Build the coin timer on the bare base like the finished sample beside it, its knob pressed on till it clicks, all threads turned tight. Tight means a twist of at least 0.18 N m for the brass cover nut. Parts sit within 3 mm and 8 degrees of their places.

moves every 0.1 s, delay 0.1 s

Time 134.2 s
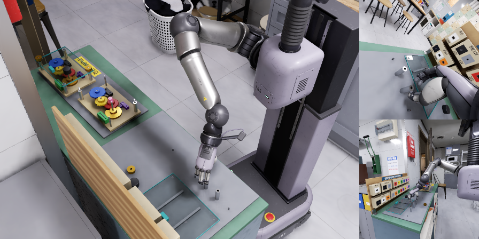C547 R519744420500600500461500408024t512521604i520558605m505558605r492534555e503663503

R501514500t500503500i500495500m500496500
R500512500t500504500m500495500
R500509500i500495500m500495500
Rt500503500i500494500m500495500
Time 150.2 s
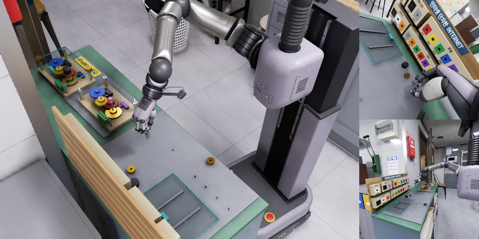C547 R470727457500600500439500421006t513530604i520548605m505548605r491536546e498670548

R443499545
R443499545
R444500545500500501500
R449506541e499517509
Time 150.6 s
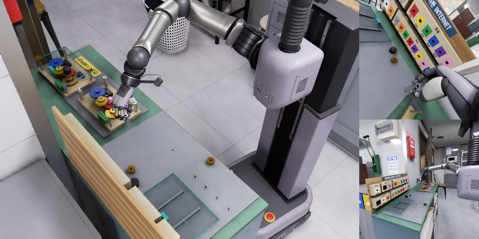C547 R451727472501600500438501421006t513530604i520548605m505548605r491536546e499675556

R457513535
R471514524
R485510513
hold
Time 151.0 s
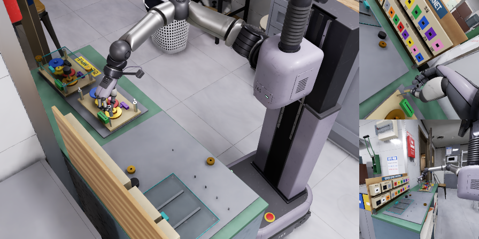C547 R437731484500600500439500421006t513530604i520548605m505548605r491536546e499680558

R499502501t500509497
hold
hold
R501499499
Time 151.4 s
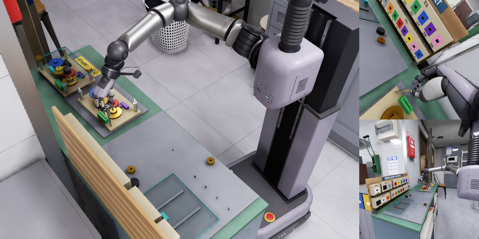C547 R435732485500600500438500421006t513530604i520548605m505548605r491536546e499680558

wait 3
R502498499
hold
hold
R501499499
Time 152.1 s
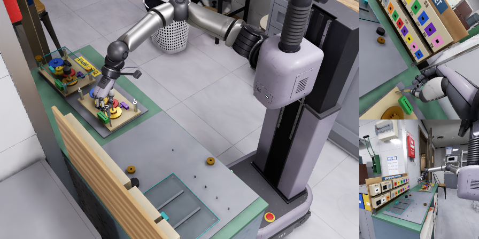C547 R435732485500600500438500421006t512530604i520548605m505548605r491536546e499680558

R501499499
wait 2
R501500499499500502500
R501501499499500503500
R501503500499500503500
R502504500
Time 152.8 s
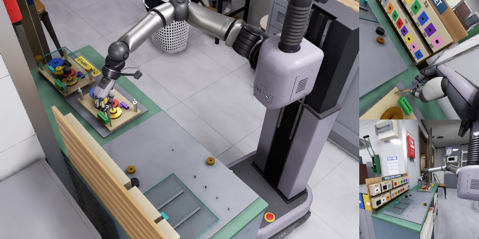C547 R435732485498600499438498421006t512530604i520548605m505548605r491536546e499680559

R502505499
R501505499500500501500
R501509499
R501513500
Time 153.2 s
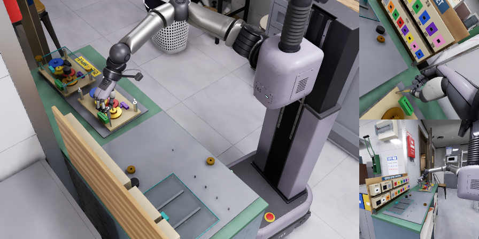C547 R435734485497600499438497421006t512530604i520548605m505548605r491536546e499681559

R501516500
R501517500
R501518499
R501518499
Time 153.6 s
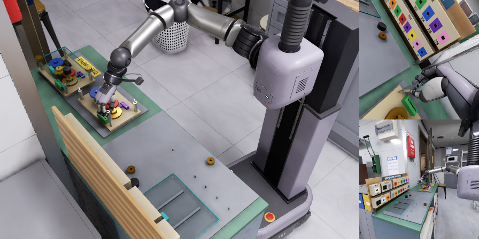C547 R435739485496600499438497421006t512530604i520548605m505548605r491536546e499682559

R501518499
R501517500
R501514500
R501509500
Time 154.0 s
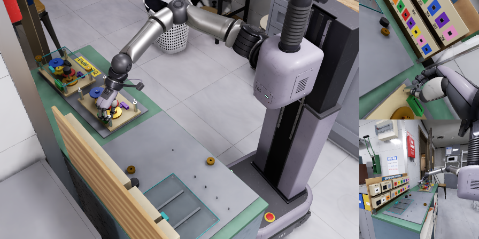C547 R435745485496600499438497421006t512530604i520548605m505548605r491536546e498683558

hold
hold
R501500499
hold
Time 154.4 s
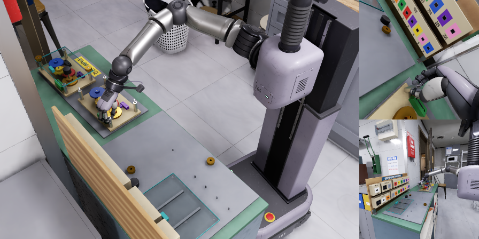C547 R435747485496600499438497421006t512530604i520548605m505548605r491536546e498684558

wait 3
Rt499509497i499496499m500495497
R501500500
hold
hold
Rt500505499i500498499m500497499
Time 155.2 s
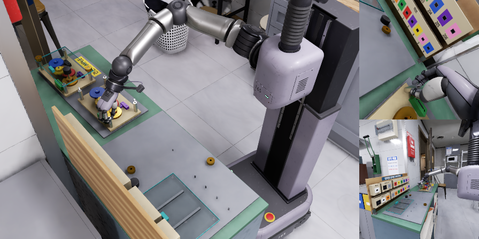C547 R435747485496600499438497421006t512530604i520548605m505548605r491536546e498684558

R500499499t501500500i500500499m500499500
Rt500498500i500502500m500501500
Rt500497500i500503500m500503500
R501498500t500497500i500504501m500504500
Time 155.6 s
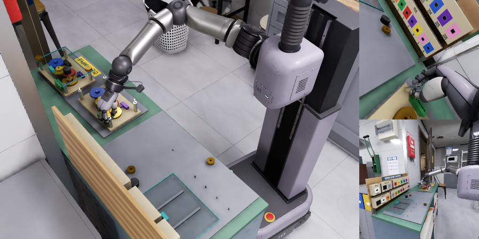C547 R435747485496600499438497421008t512528604i520549605m505548605r491536546e498684558

R501495499t500493500i500508500m500508500r500499502
R503479497t500495500m500507500r500499504
R505464492t501497500i500504500m500504500r500499504
R514462477500501500500r501499505e500486494
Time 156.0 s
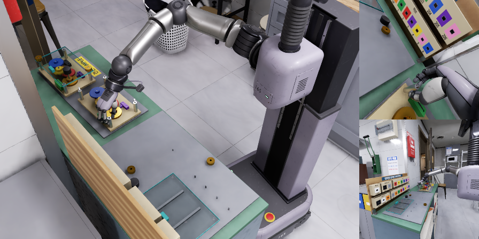C547 R435745485496600499438497421021t512522604i520556605m505555605r491535548e498683558

R523470460500503499500r501499504e496485483
R531483446500504499500r500499504
R535491438500504499500
R537497436501504499500
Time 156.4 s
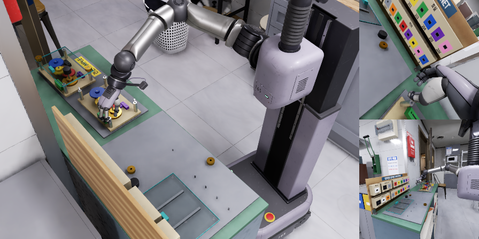C547 R441735475497600499437497423023t513522604i520557605m505557605r492534554e497679554

R538499435500504499500r500500501e492485452
R538499435500504499500e494487449
R538500434500505498500e497489446
R538499434500505499500e500490443
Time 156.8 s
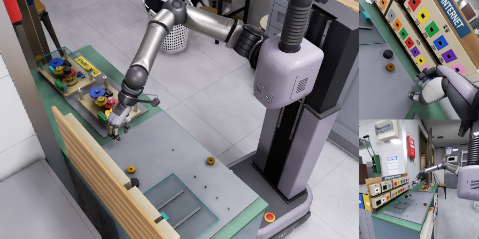C547 R453735452499600500433499426023t513522604i520557605m505557605r491534555e494672535

R538500434500505499500e504491441
R538499435500504500500e507495440
R538499434500504500500e511498439
R539499434500504500500e514502438
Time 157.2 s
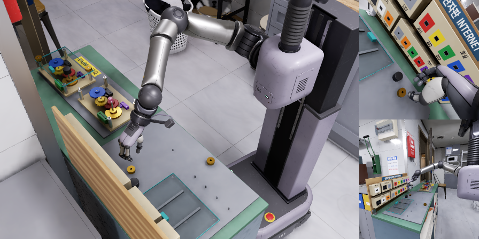C547 R463735434500600500429500429023t513522604i520557605m505557605r491534555e495670521

R539500434499504500500
R539499434499504500500
R538501436499504500500
R535508440500504500500
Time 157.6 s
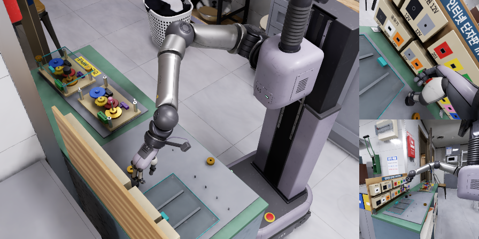C547 R474735413500600500426500432023t513522604i520557605m505557605r491534555e500671501

R532518447500504500500e529525447
R524531460e523531458
R516538474
R509532487
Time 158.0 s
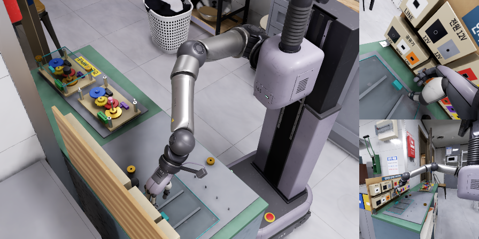C547 R484740395500600501423501436023t513522604i520557605m505557605r491534555e509677483

R504521494
hold
R501503500m500501500
hold
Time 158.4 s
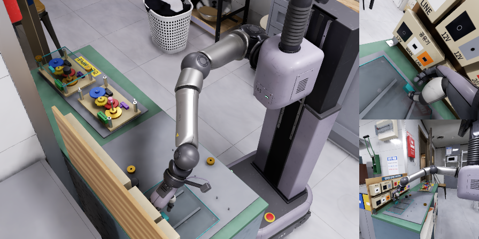C547 R486748391500600500423500436023t513522604i520557605m505557605r491534555e511683479

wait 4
R500499501
hold
hold
R501499501
hold
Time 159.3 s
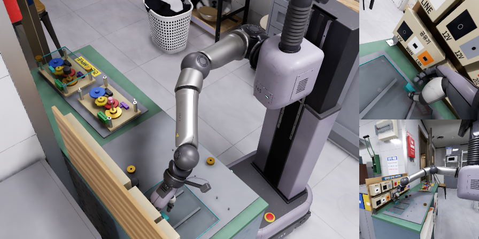C547 R486748392500600500423500436023t513522604i520557605m505558605r491534555e511683479

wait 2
R500508500
R500516500t500503500i500496500m500497500
R501518500t500504500i500495500m500496500
R501513500i500495500m500496500
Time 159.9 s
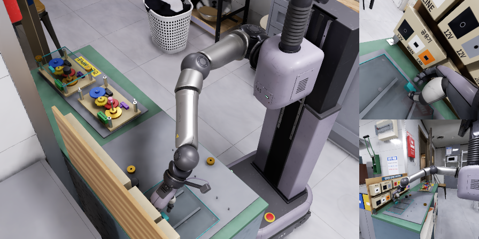C547 R486750392500600500423500436022t513522604i520556605m505557605r491534555e511684479

R501506500499501500500t500503500i500495500m500496500
R501503501t500503500i500495500m500496500
Rt500503500i500494500m500496500
Rt500504500i500499499m500496500
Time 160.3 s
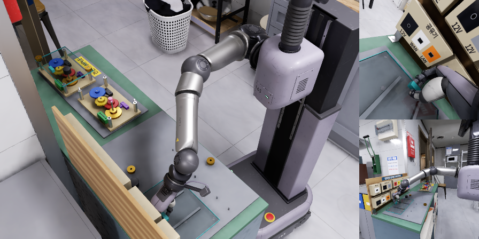C547 R486754392500600500423500436012t513526604i520550606m505552605r491534555e511686479

Rt500499500i499500499m500496500
Rt500501500i499498499m500499500
Rt502521492i498487496m499491495r500500499
Rt505540477i496478490m499483489r500500497
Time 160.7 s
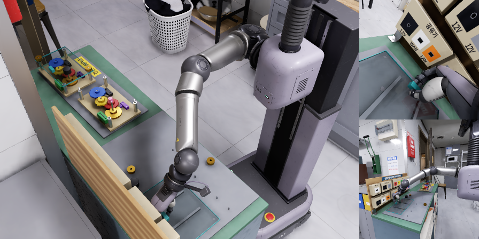C547 R486754392500600500423500437011t513525605i520549605m505549605r491534555e511686479

Rt509548463i494473485m498477484
R501498500i494473484
R501492500i494473484m499477485r500500498
R500485500i494472483r500500498
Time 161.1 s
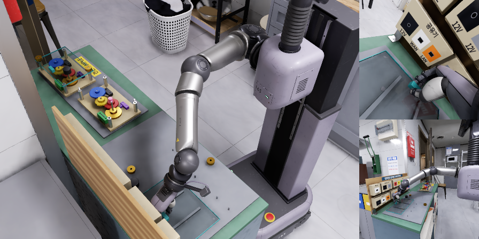C547 R486754392500600500423500437006t513529604i520548605m505548604r491534553e511686479

R499478502r500500498
R498473505
R495470510r500501498e492483514
R492468516e488481519
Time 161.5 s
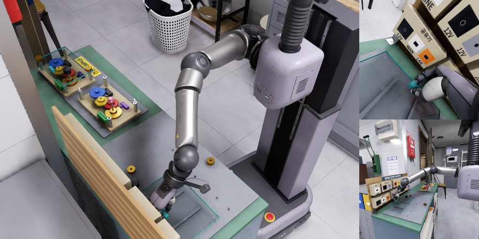C547 R486749392500600499423500437006t513529604i520548605m505548604r491534551e511682480

R488468522501499500500
R484469527r500501498
R481471532
R479475537
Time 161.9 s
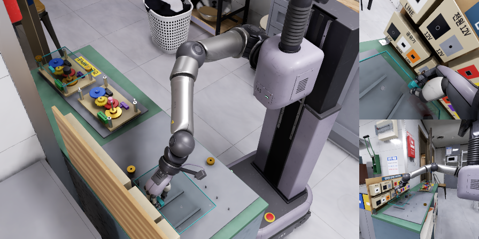C547 R481738399500600500423500436006t513529604i520548605m505548604r491535548e506674489

R476480542e482484541
R474485546501500499500e481489544
R471490549501499499500
R470494552
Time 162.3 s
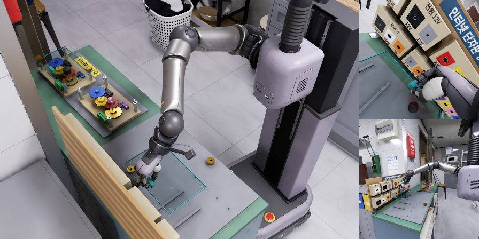C547 R475733410500600500423500436006t513529604i520548605m505548604r491536547e501670499

R468497555
R467498557e487500552
R466499559
R465499560501499499500
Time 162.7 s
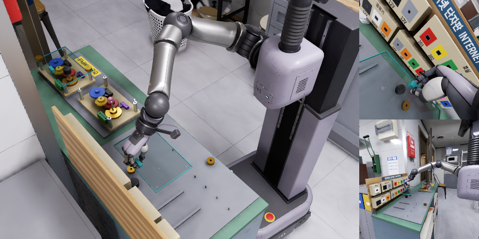C547 R465731427500600501424501435006t513529604i520548605m505548604r491536547e497668515

R465499561
R465499561e497510550
R464499561
R464499561501499499500
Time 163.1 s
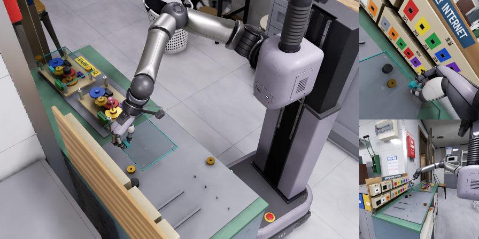C547 R453731447501600501424501435006t513529604i520548605m505548604r491536547e495670531

R465499560
R465498558
R466498557e505514534
R467499555e505515530
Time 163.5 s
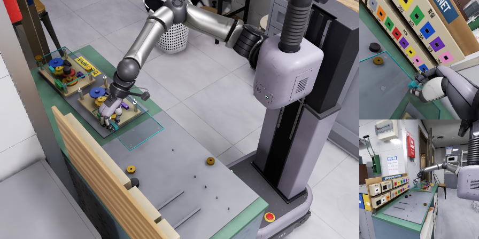C547 R440731468502600501425502434006t513529604i520548605m505548604r491536547e496675548

R469499553t508545464m498478486r500501499e505515526
R471499550501499500500
R473499546
R475499543
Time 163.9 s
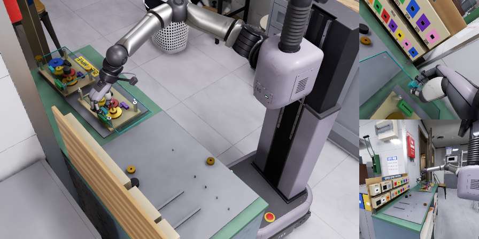C547 R432732483502600501425502434006t513529604i520548605m505548604r491536547e497678554

R478499538
R481500534
R484502529501500499500
R487503524t508545465i494471482
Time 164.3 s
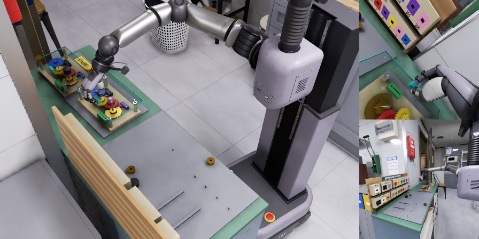C547 R424732496502600502426503433006t513529604i520548605m505548604r491537546e498681557

R490504517
R493502512
hold
R499500503
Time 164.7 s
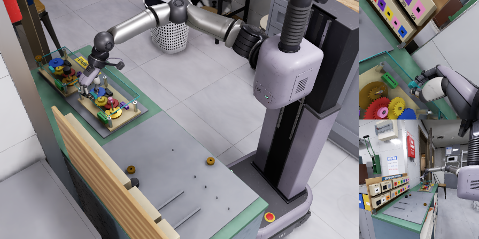C547 R420733503503600502426504433006t513529604i520547605m505548604r491537546e498682557

hold
hold
hold
hold
hold
